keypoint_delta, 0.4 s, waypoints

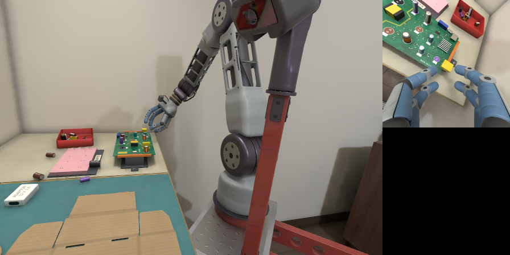R -166 258 929, -63 76 -17, -64 -39 66, 33, tips 18 -24 147, 18 24 146, -18 24 146, -18 -24 146. Base. Camera 1129, 2 26 96, 100 -8 0

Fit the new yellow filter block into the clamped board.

R547545509427408465460439504t500499500i500500500m500500500r500500500 B500500500
